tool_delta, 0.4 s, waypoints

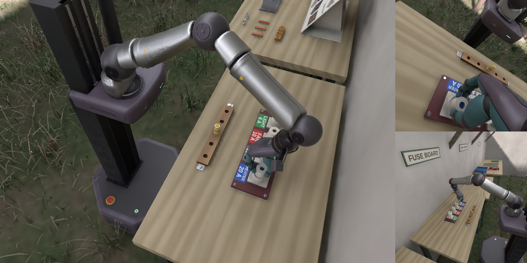R 196 779 450, 17 98 -13, -82 21 54, 26, tips 19 26 124, 23 65 124, 6 70 125, -10 43 56, -22 42 51. Base. Camera 848, 0 79 61, 100 0 0

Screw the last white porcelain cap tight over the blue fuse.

R495499500500502515485t499518494i499495498m500486495r500500500l501499501 B500500500
